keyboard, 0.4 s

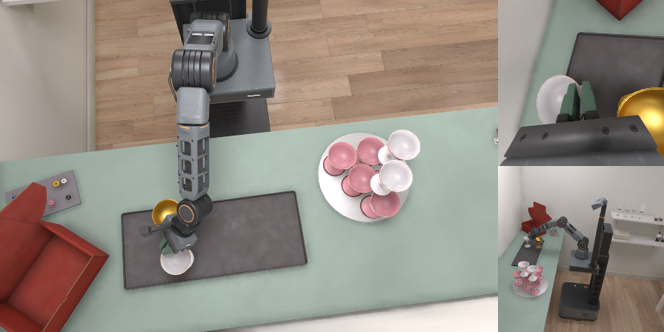R -227 1042 41, -49 71 -50, -53 21 82, 9. Base. Camera 1165, 0 96 26, 100 0 0

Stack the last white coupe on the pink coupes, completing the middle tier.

> d41 r48 w20 q3 x9
